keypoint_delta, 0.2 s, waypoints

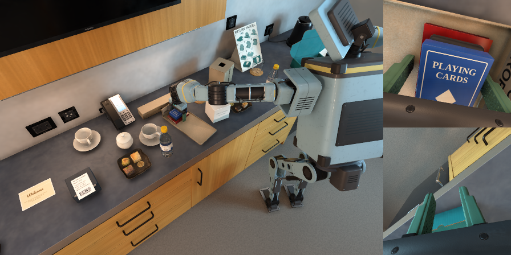R 889 903 1270, 0 100 -1, -99 0 -17, 36. L -82 1066 1000, -1 100 0, -72 -1 70, 93. Base. Camera 1082, 0 76 65, 100 0 0

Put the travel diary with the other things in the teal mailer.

R500500500 L500501500518500483483500517 B500500500
